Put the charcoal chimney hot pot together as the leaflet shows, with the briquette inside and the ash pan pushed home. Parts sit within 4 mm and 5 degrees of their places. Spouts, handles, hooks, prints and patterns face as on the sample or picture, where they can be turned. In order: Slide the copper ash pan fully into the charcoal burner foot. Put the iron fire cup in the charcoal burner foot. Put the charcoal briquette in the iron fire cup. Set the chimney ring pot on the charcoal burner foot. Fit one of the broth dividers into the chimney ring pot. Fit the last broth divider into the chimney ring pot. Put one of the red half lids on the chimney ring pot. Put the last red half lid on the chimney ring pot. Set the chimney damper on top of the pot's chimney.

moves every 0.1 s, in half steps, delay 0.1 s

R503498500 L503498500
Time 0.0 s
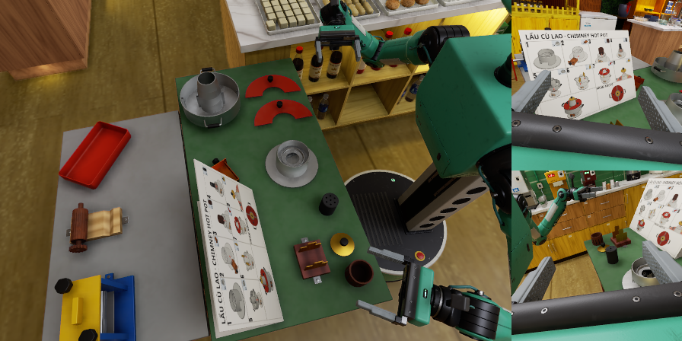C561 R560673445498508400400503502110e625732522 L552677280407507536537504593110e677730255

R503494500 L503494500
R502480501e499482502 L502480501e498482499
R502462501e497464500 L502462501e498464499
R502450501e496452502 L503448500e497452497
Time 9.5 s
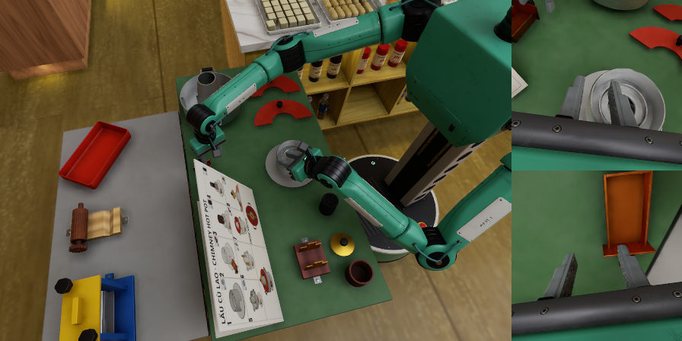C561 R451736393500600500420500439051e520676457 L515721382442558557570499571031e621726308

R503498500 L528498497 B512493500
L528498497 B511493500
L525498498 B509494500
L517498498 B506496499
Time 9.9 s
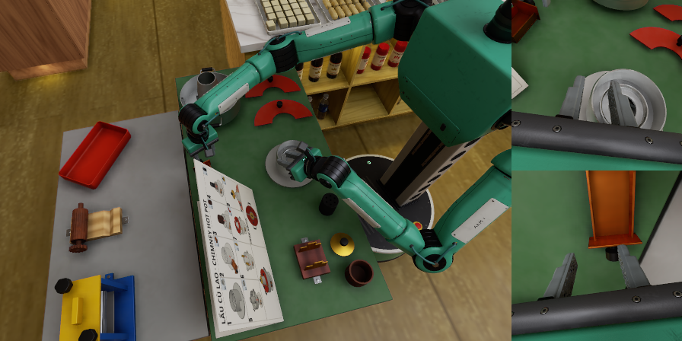C561 R446736394500600500420500439051e514676458 L515721382442558557570500571031e620727307

L511498499 B503498500
hold
hold
hold
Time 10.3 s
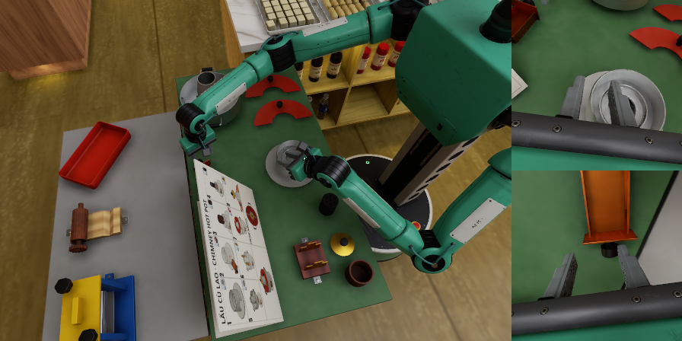C561 R445736394500600500420500439051e514676458 L515720382442558557570500571031e620727306

hold
L500500500
R495496496500504500500 L499510502
R488496495502508501500 L497520503
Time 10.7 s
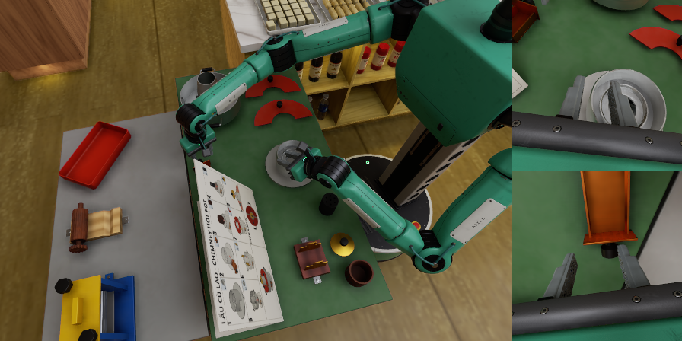C561 R444736394500600500420500440051e514676457 L515721383442558557570500571031e620727307

R482508493502510501500 L495536506
R481522492503510500500 L492544506
R489532494 L495536506
R498532496 L497520503500500500470
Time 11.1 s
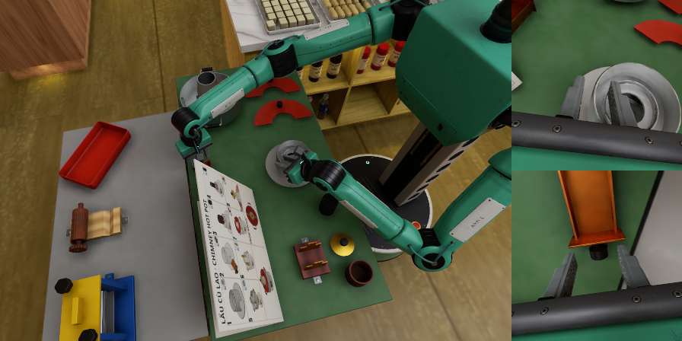C561 R441739392501600502416501445051e514675450 L514729384442558558570499571031e621729308

R503524503 L500508503
R503512503
R503506503
hold
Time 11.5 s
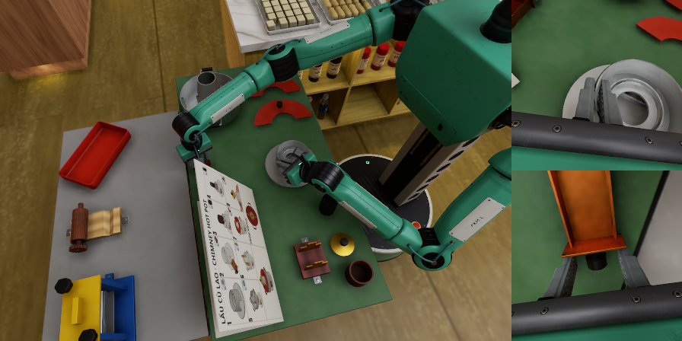C561 R441744393500600502416501445051e515677447 L513730384442558557570500571007e622729309

hold
R503496500499500502460
R503496500499500502460
R504496501500500500460
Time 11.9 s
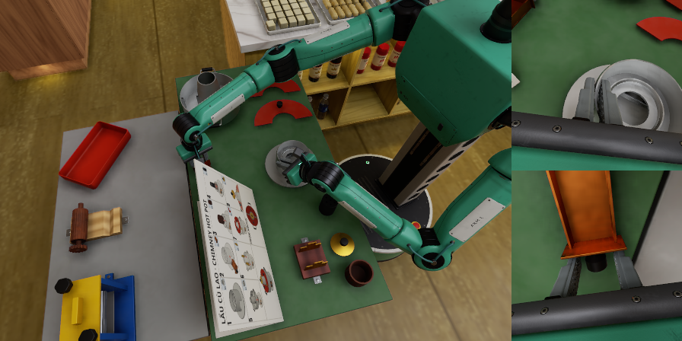C561 R441744392500600501416501445030e515677447 L513730384442558557570500571007e622729309

hold
hold
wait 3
R504490501500502500500
R510482503500504500500
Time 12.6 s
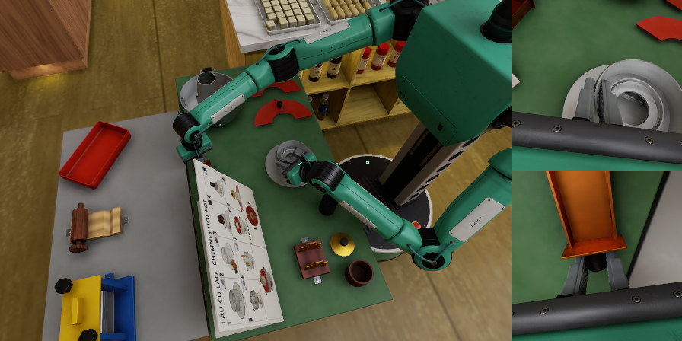C561 R441744392500600502416501445022e515677447 L513730384442558557570500571007e622729309

R525472513500512500500
R545470524500520500500
R560472534500528500500
R570478538498534499500
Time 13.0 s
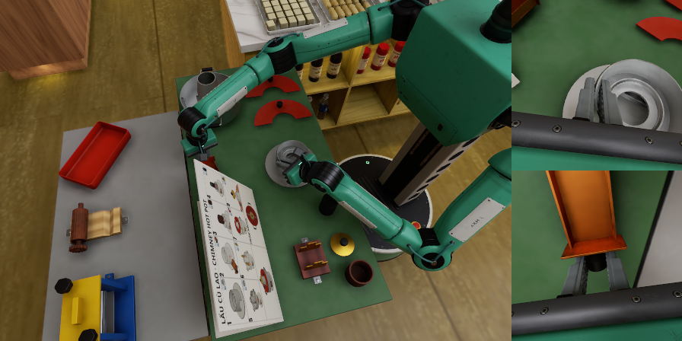C561 R448739397499600502410500457022e514679462 L513730384442558557570500571007e622729309

R576486540498538499500
R576490540498538499500
R578492541498538499500
R578492541498538499500e521522569
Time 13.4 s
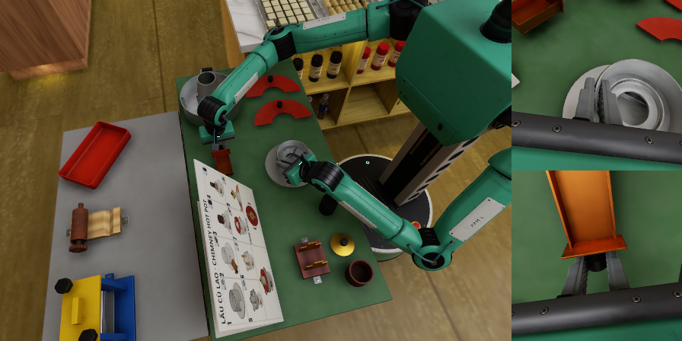C561 R461737404499600502402499479022e516681477 L513730384442558557570500571007e622729309

R578494541500538497500
R579496540500538497500
R580496541498538499500
R583494541500538500500
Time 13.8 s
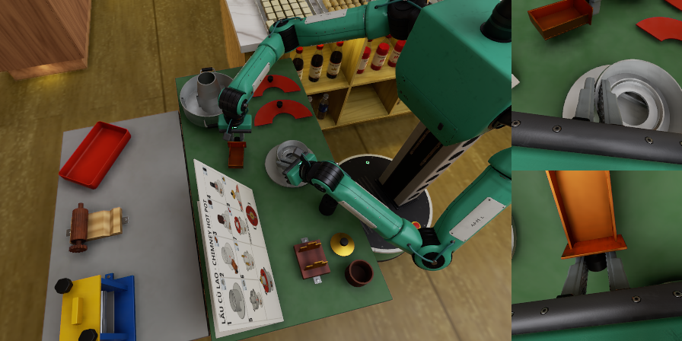C561 R477736412499600501400499506022e520685492 L513730384442558558570500571007e622729309

R583496541501538498500
R585496539500538497500
R585496539498536499500
R587496539500536500500
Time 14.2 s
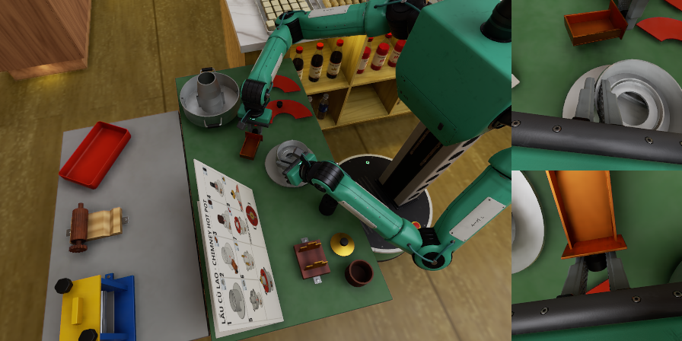C561 R495736422499600501407499536022e528687509 L513730384442558558570500571007e622729309

R590498538500536500500
R591498534498536499500
R593500533500536497500
R596500528501534498500
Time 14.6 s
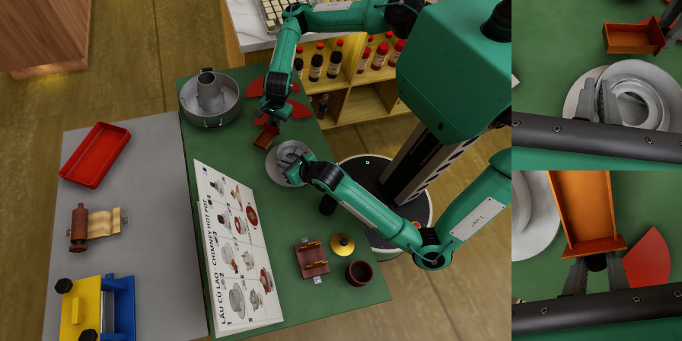C561 R511736429499600500417499556022e533686517 L513730384442557558570500571007e622729309

R600502523500534500500
R605502517500532500500
R607502509500532500500
R606502494501528498500
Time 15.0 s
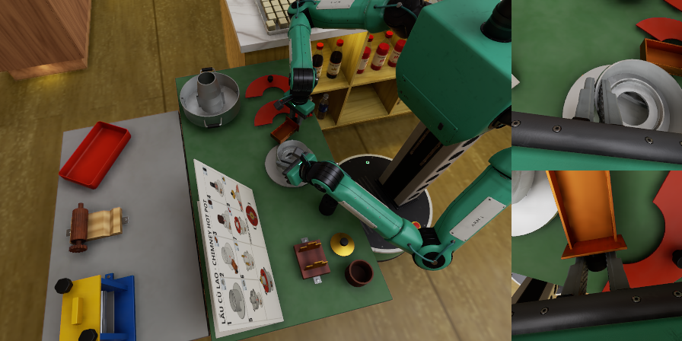C561 R535737433498600501435498576022e540688525 L513730384442558557570500571007e622729309

R604504475501524498500
R600504455500518500500
R586504437500514500500
R571506427498514499500e468550401
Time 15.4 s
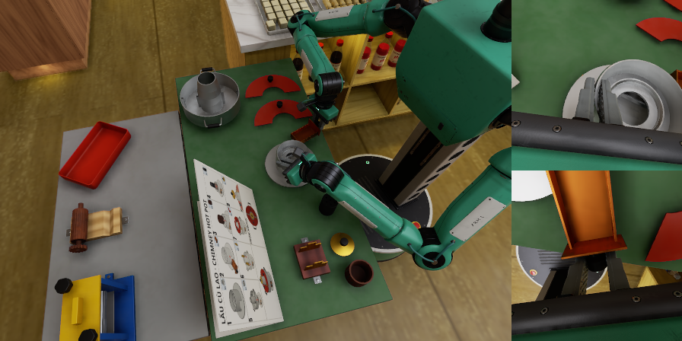C561 R554738425498600501446498584022e539700514 L513730384442557558570500571007e622729309

R554510428498514499500e457520405
R541512438500514500500e464510418
R529510456500512500500e480510439
R519504474500508500500e487504463
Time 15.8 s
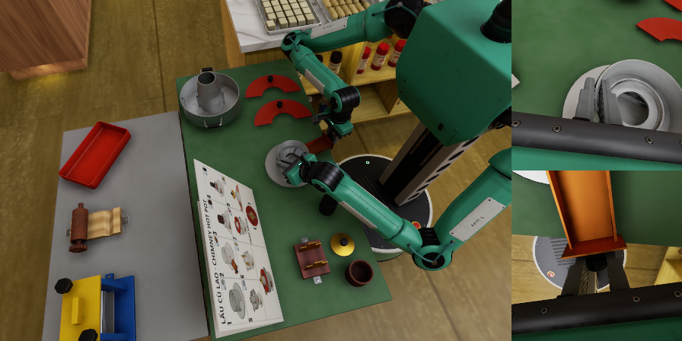C561 R563741412499600501455498589022e533704497 L513730384442557558570500571007e622729309

R509500486e487494481
R504500493500502500500e486486491
hold
hold
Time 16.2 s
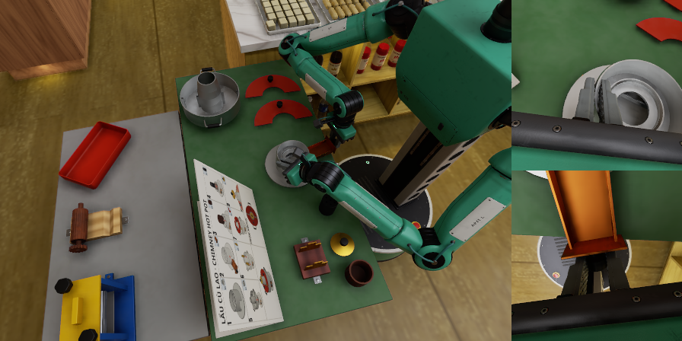C561 R564741410499600501457499590022e531703494 L513730384442557558570500571007e622729309

hold
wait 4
R497500500
R494502498
R487504494500502500500
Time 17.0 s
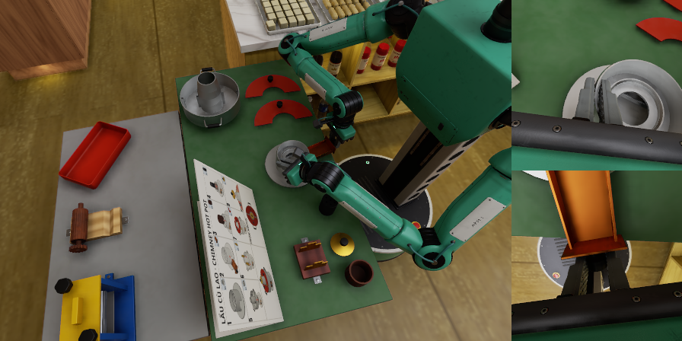C561 R564741411499600501457498590022e530702494 L513730384442557558570500571007e622729309

R479504491
R473502488
R469500484502500501500
R463500479
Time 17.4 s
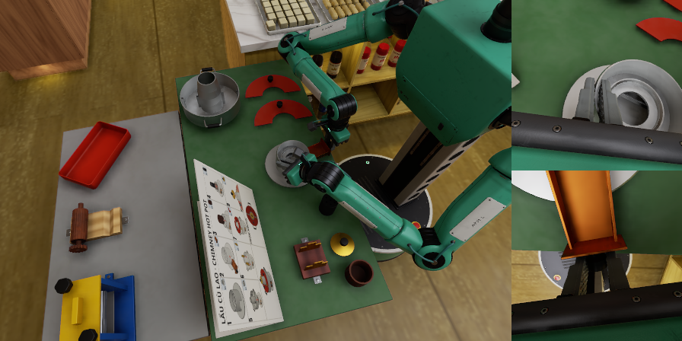C561 R559743409499600501458499591022e530702495 L513730384442557558570500571007e622729309

R457498477
R452498476
R451498478
R454500477
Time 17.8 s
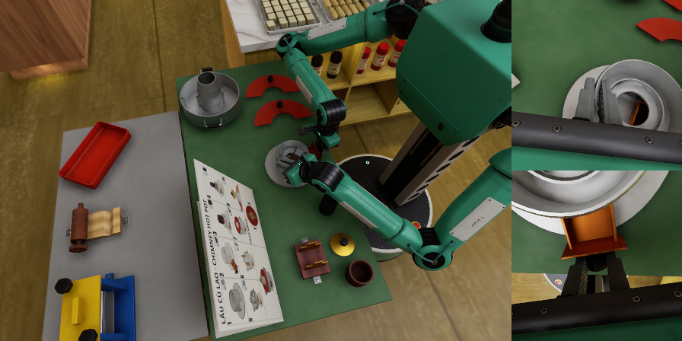C561 R550743404500600502457498590022e528700492 L513730384442557558570500571007e622729309

R460498480
R467498483
R472500487
R482500490
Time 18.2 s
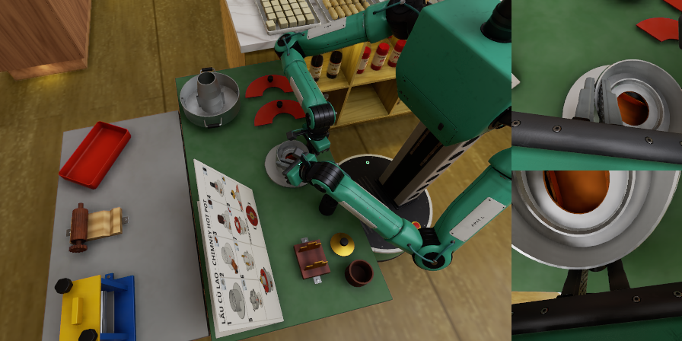C561 R542743400500600502457498590022e526698490 L513730384442557558570500571007e622729309

R488500493
L507500504500500497500
hold
R493500496
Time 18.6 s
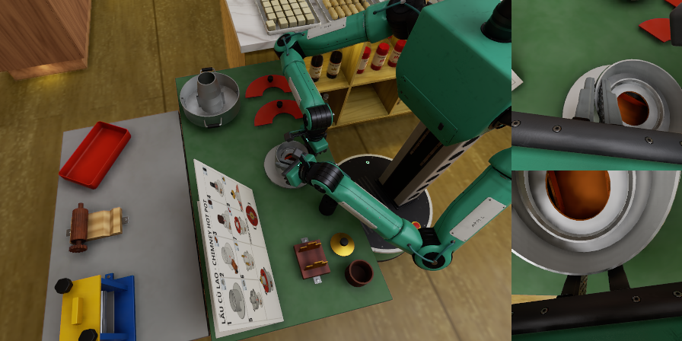C561 R540743399500600502457498590022e526698489 L512730383441557557570500572007e622729309

hold
L508500506
R496500499 L505500504
R500500500500500500523 L502500501500500500521
R502500501
hold
L503496500
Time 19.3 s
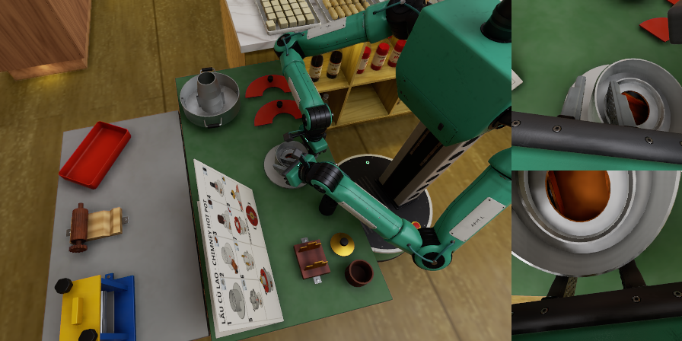C561 R540743399500600502456498590045e526698489 L512731383441557557569500572028e622729309

hold
hold
hold
R503488500499500502500 L504488495
R502472501 L510476491500498500500
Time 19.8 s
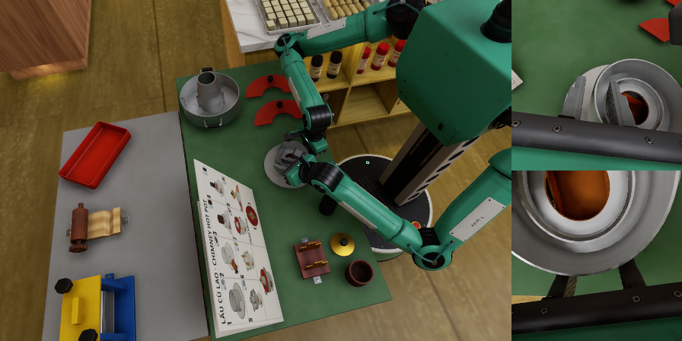C561 R540743400500600502457498590045e526698489 L512731383441557557570500572028e622729309

R497448503499504504500 L522462474500492500500
R493430505498506506540e480464499 L536456457500486500540
R487418510497508510540e468436507 L551464436500482500540
R477412518495508512540e472430518 L560476422500480500540
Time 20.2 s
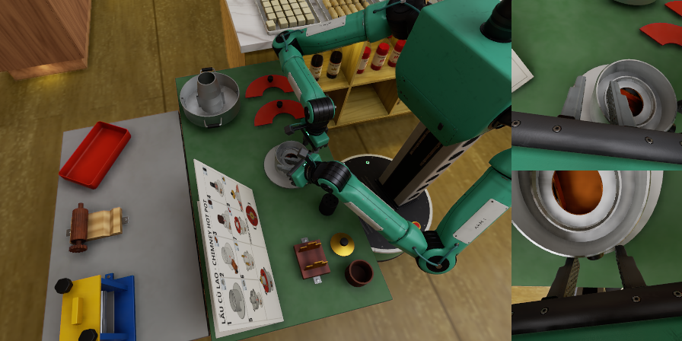C561 R539731400497600500459498591065e522690490 L517723377437557553564500577041e627729303

R465414526494512516534e483440530 L564488413498478499540
R455424535493514518500e491436545 L566496412498478499530
R442436545493516520500e497428560 L566500412498478499500
R434448552494518523500e508440566 L565500409500478500500
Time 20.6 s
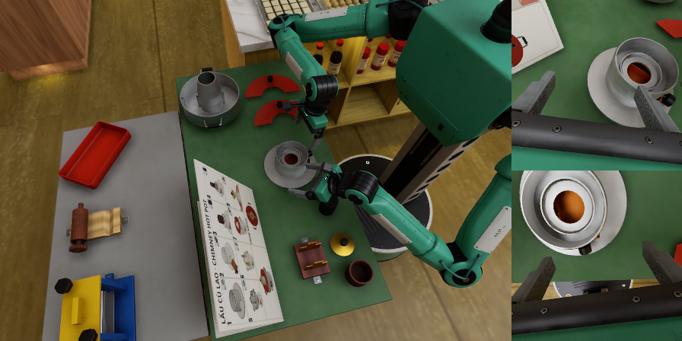C561 R532716405486599497467498594109e520680496 L529721361431558543553500585100e640729296

R427462556492520525500 L566500412500478500500
R423474558494520526500 L567500410498476499500
R419484563494520526500 L567500410498476499500
R419492563497520526500 L566500412501478498500
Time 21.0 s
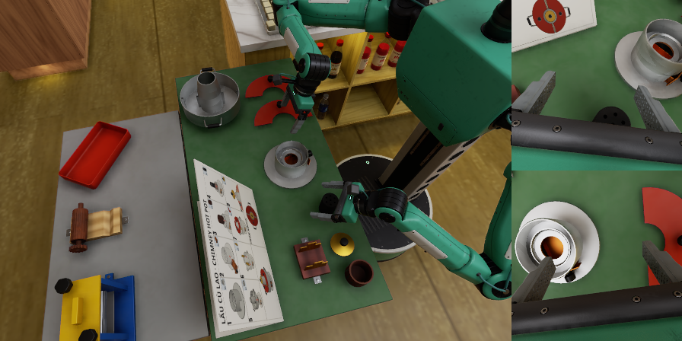C561 R517708417469595495480499598109e523670510 L542721342425559531539500592100e661726288

R418496564498520527500 L564500410501478498500
R417500566498520527500 L567500410498478499500
R418504567498518527500 L567500410498476499500
R418504567500518528500e531484544 L567500410498476499500
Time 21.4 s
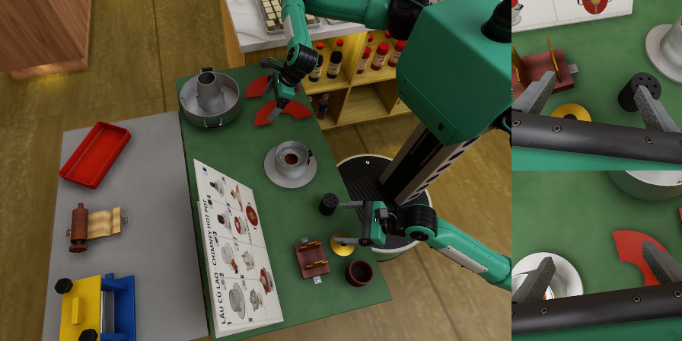C561 R498707432450586499496499600109e533667526 L558721321421559517521500598100e687715281

R420504569500520528500 L566500412500476500500
R420502569501520527500 L563504412500478500500
R420504569501520527500 L556510417501476498500
R419504566503520528500 L544516425500474497500
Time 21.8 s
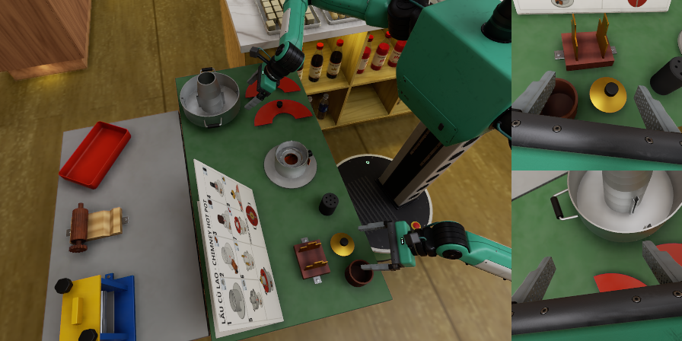C561 R483708444436576506509499600109e537665532 L570722304420560506507500600100e703705279

R425508560504520527500 L521522447498478499500e525508523
R434512549505518525500 L500522474498484499500
R452514530505514519500 L492516491
R470512514503508513500 L496508499500496500500
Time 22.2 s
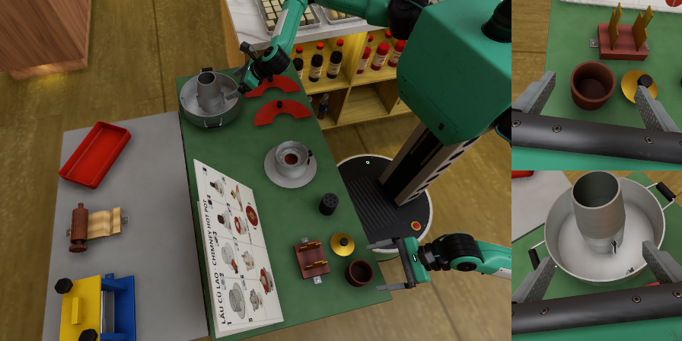C561 R467710457425563518522499597109e539666534 L575726293421561494492500600100e710705283

R486506504502504507500
R495502503
hold
R502498501
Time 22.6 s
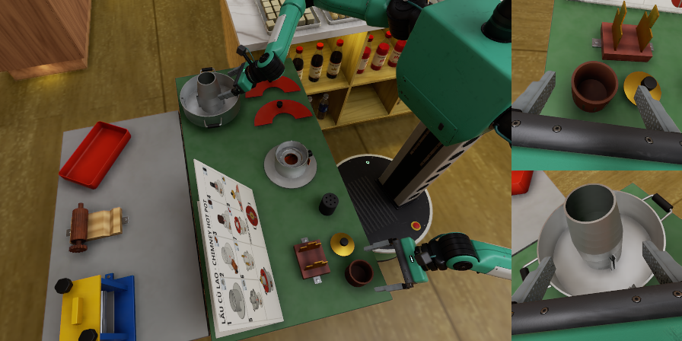C561 R462712459422558522526499596109e539668533 L574727293421561492490500600100e709707285

hold
hold
R503498500499502502500
hold
R503498500500500500500 L500498500
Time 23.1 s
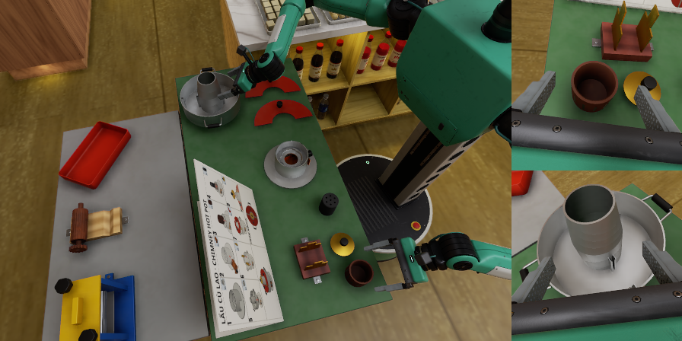C561 R462712459422558523527499596109e539668533 L574727293421561492490500600100e709707285

R502498501
hold
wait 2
L497506500
L490516500
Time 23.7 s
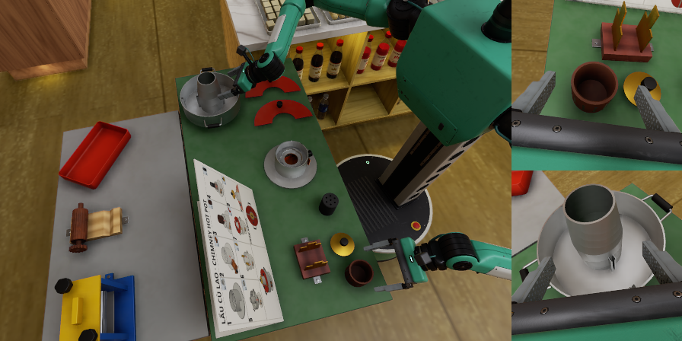C561 R462712459422558522527499596109e539668533 L574727293421561493490500600100e709707284

L483526499
L477532496
L476532498
L480528499
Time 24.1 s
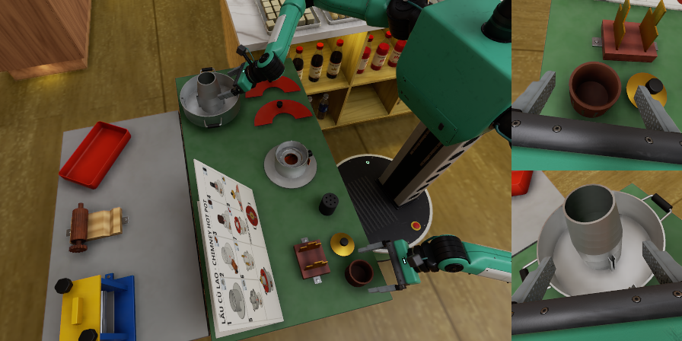C561 R462712459422558522527499596109e539668533 L570732293421561493491500600100e705711286

L487520500
L493512499
hold
hold
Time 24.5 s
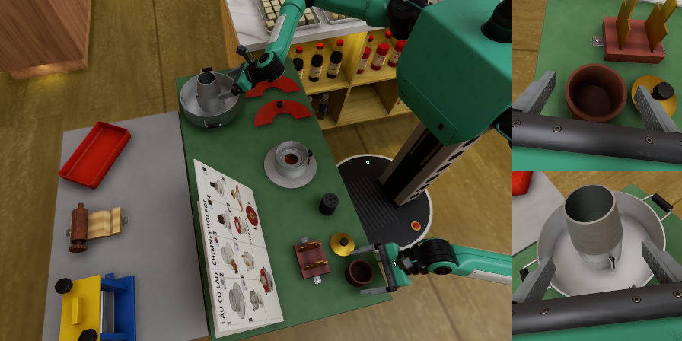C561 R462712459422558522527499596109e539668533 L567737292421561493491500600100e702715288

hold
L503498500500500500460
L503498500500500500460
L502498501500500500460
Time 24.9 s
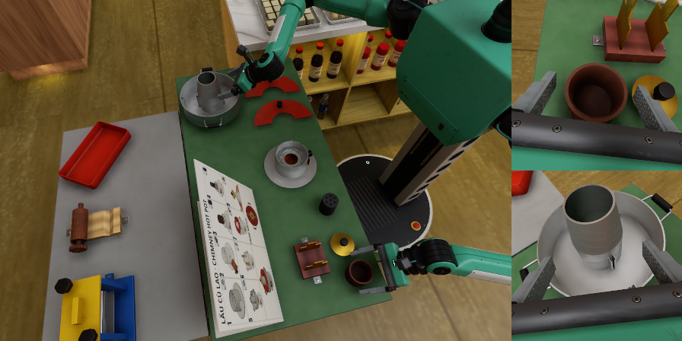C561 R462712459422558522527499596109e539668533 L567737292421561493491500600087e702715288

L502498501500500500460
L502498501500500500490
L502498501500500500490
L502498501500500500490
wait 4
L502490501
L502480501
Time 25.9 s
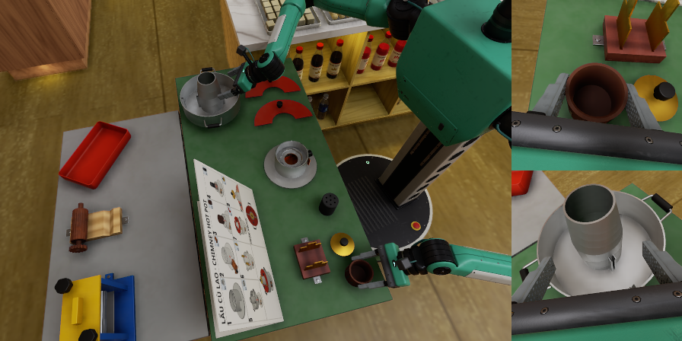C561 R462712459422558522527499596109e539668533 L567737292421561492490500600068e702715288

L499462504499502502500e491484480
L497446510499504502500
L494434523500506500500
L489432535500510500500
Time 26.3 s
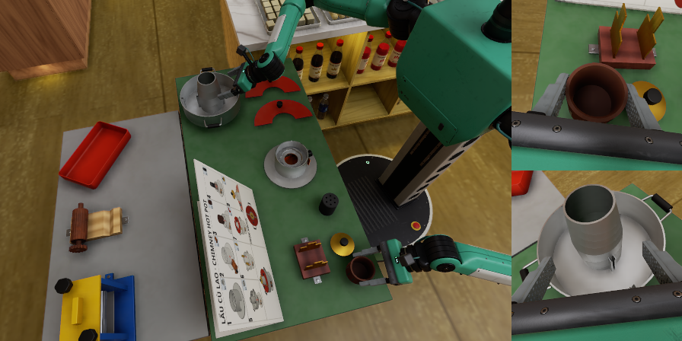C561 R462712459422558522527499596109e539668533 L566729294421561494492500600068e701712284

L481438552499514502500
L473446564500516503500
L467454577502518501500
L465462583500522500500
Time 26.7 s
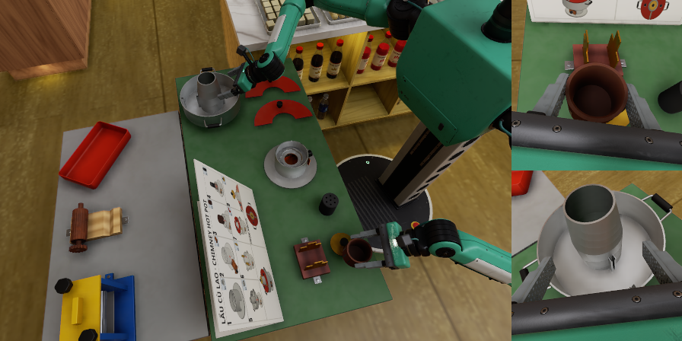C561 R462712459422558522527499596109e539668533 L560716307421561503504500600068e688714280

L463472589500522500500
L460478595502524501500
L458484600502524501500
L457488602500524500500
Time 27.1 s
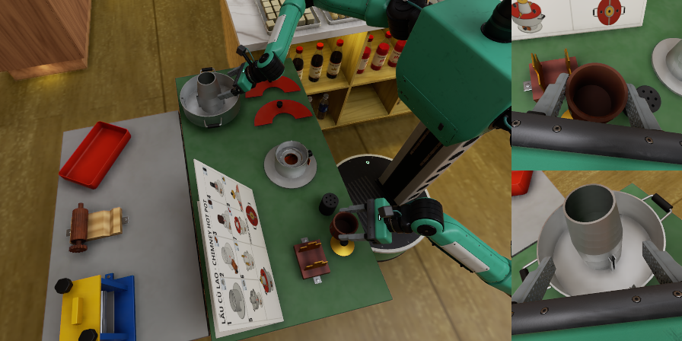C561 R462712459422558522527499596109e539668533 L551712327423561516520500598068e669721283

L457490602499524502500
L457488602500526503500
L458488600502526501500
L458490600502526501500
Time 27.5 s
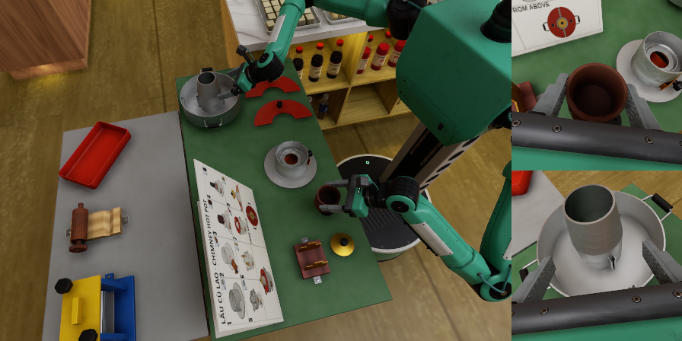C561 R462712459422558522527499596109e539668533 L541711348426561530538500593068e649726290

L460490602500526500500
L460488602500524500500
L459488599502524501500
L459492599502524501500
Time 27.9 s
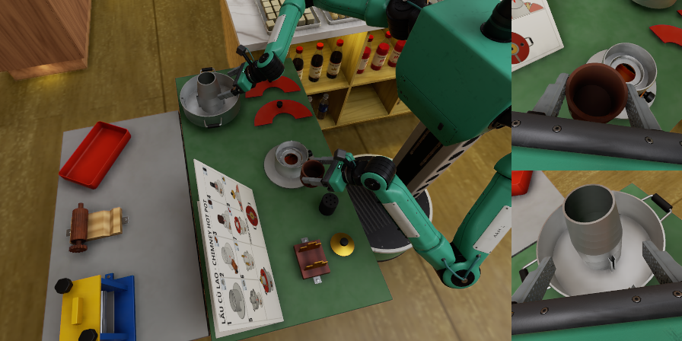C561 R462712459422558522527499596109e539668533 L532709369433561542554500584068e630727299

L462500596502524501500
L464508590500524500500
L471528575500522500500
L478542557502518501500
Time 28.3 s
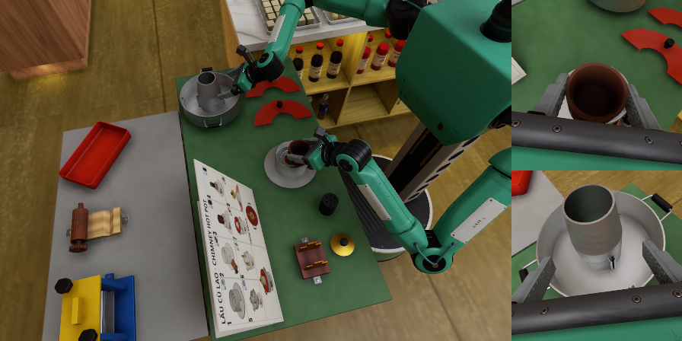C561 R462712459422558522527499596109e539668533 L525711387440561552566500575068e619726306

L489544532502510501500
L498532512502506501500
L503518500
L503508497
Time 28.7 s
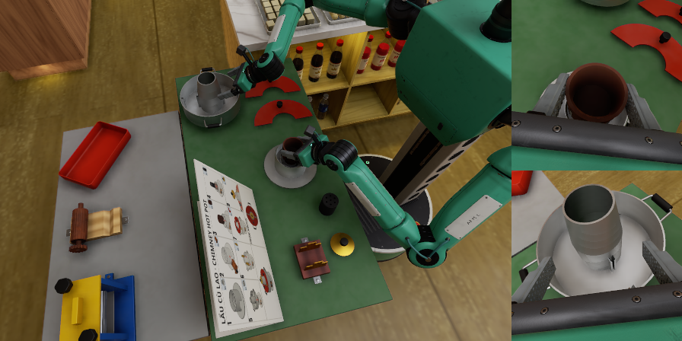C561 R462712459422558522527499596109e539668533 L522719393444561557571500570068e618728310

hold
hold
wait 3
L505496497
hold
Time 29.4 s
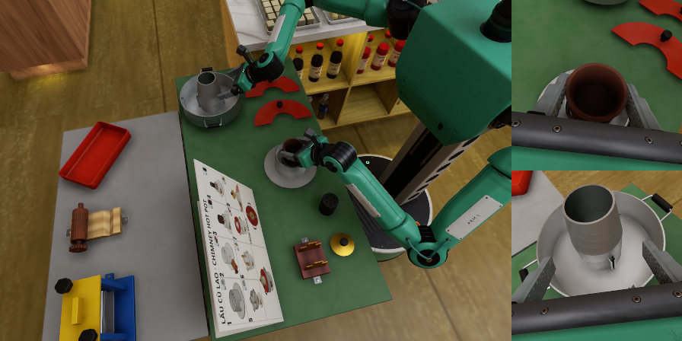C561 R462712459422558522527499596109e539668533 L522720393444561557571500570068e618728310

hold
hold
L501498498
L501502498
L503508497500498500500
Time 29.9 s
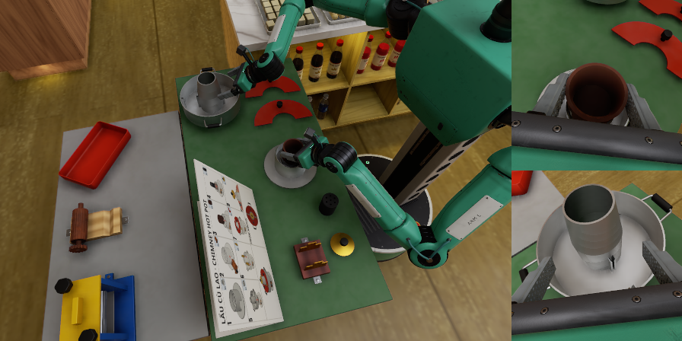C561 R462712459422558522527499596109e539668533 L522721392444561557571500570068e619728310

L504514498
L504514498
L503512500
L504510498
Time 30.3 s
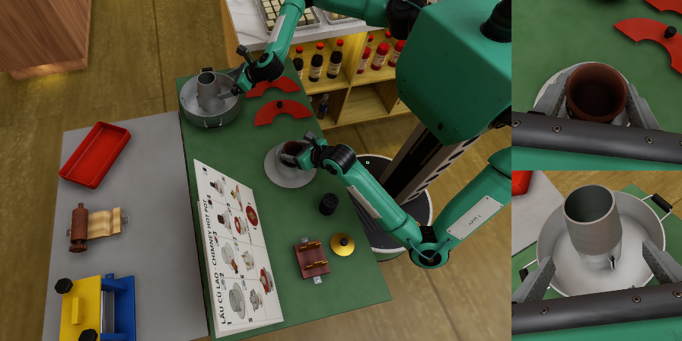C561 R462712459422558522527499596109e539668533 L522724392444561556571500571068e620729310

L504506498
hold
hold
L501500498500500500522
hold
